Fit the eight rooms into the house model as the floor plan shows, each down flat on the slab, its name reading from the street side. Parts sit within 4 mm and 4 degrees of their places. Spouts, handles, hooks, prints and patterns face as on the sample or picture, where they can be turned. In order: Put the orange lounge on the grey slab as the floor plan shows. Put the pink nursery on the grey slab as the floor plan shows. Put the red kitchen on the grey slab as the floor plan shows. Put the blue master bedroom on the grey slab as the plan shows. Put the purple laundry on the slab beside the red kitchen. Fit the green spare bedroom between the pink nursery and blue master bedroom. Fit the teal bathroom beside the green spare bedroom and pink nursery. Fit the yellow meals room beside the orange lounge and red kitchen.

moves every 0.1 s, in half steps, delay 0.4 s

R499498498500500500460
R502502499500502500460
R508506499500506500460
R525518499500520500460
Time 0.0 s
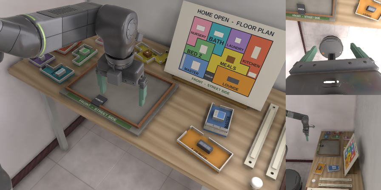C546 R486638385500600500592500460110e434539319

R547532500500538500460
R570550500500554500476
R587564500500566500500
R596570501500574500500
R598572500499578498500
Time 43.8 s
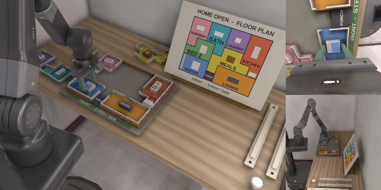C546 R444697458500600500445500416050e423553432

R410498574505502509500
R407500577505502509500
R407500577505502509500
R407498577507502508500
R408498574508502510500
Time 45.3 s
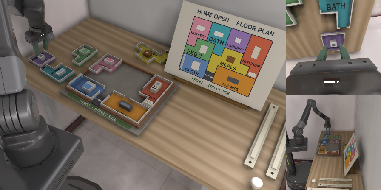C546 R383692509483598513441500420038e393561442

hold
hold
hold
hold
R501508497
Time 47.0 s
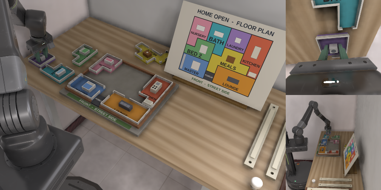C546 R381704510482598513440500420025e389569450

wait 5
R503498497
hold
hold
hold
R501492497500500500504
R501484497
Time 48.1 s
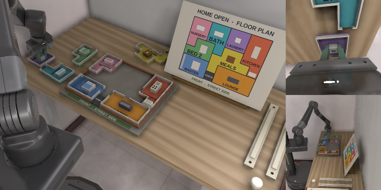C546 R381704510482598513440500420024e389569450

R501466497
R506450498500498500500
R521438492501492502500
R542440487501484502500
R566454478500474500500
R587472470500466500500
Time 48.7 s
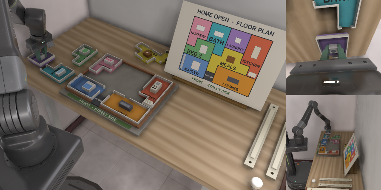C546 R381701510482598513440500420024e390567449

R601488467500460500500
R607496465500458500500
R608498465499458498500
R608498465499458498500
R608498465500456500500
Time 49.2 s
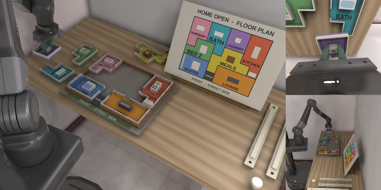C546 R394688506480597510456500410024e400559441

R610498464500456500500
R610498464500456500500
R608498465500456500500
R609500466499458498500
R609500466499458498500
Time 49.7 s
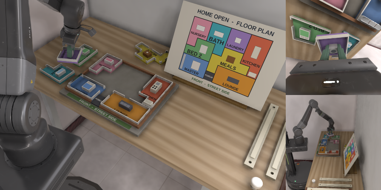C546 R423688498477597501493500400024e416559441

R609500466500456500500
R608498465502456499500
R608498465501458497500
R609498466499458498500
R609500466500456500500
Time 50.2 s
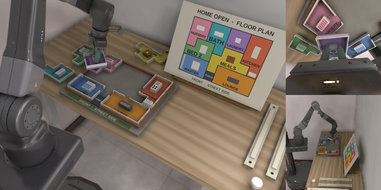C546 R452688489479597492532500405024e432561441

R607500467500458500500
R595500469499462498500
R580504475499468498500
R554514484502478499500
R528524490500488500500
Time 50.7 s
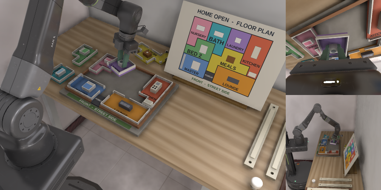C546 R482688480483597485566500425024e446566440

R509522497
R502514499
hold
hold
hold
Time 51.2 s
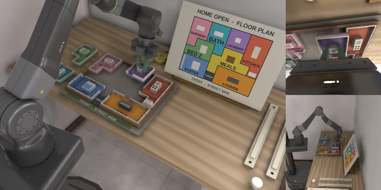C546 R500691475487597481583501444024e456571441

hold
R497498499
R496498499
hold
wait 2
R498502501
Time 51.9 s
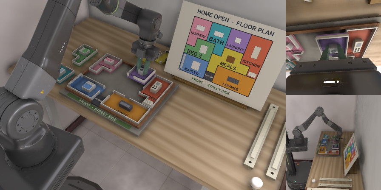C546 R500693475487597481583500444024e457572441

R496506501501498497500
R496510501
R497510499
R501512497
R501510497
R501508497
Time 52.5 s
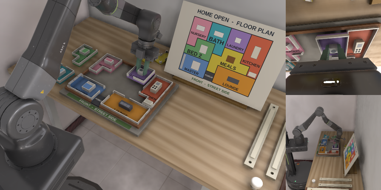C546 R500694475488598481583500445024e457573442

R499508498
R500512500
R501516502
R503514501
R500508500
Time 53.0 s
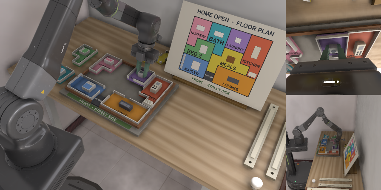C546 R500697475488598482583500445024e457574443

hold
hold
R499502498500500500514
hold
hold
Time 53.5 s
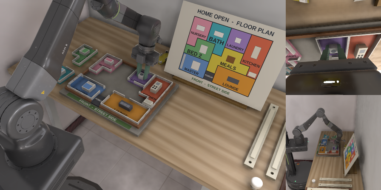C546 R501700475488598482583500445024e459576444

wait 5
R497492499
R497484499
R494468502500498500500
R488454507500494500509
R469454520502480499500
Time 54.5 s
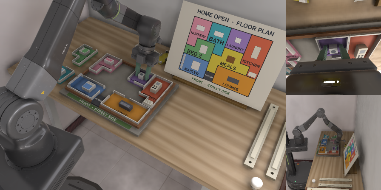C546 R501701475488598482583500445038e459577444

R447466536506466498500
R425482551508452497500
R409494561508442497500
R401500568508438497500
R400500569508438499500
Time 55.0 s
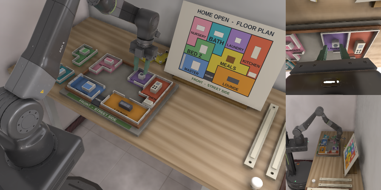C546 R498693477489598481587500450038e454572442

R400498569511436500500
R400498569511436502500
R398498569510436503500
R398500569508436505500
R398500569508438505500
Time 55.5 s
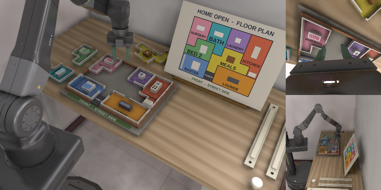C546 R475691494500599485600500500047e437568447

R401498568508438505500
R409502561507444506500
R422508550505452507500
R448520534504468505500
R472530517503482503500
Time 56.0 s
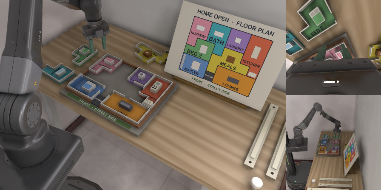C546 R445691514503600496580500560047e418570453

R489526506
R498516501
R501506497
hold
R501498497
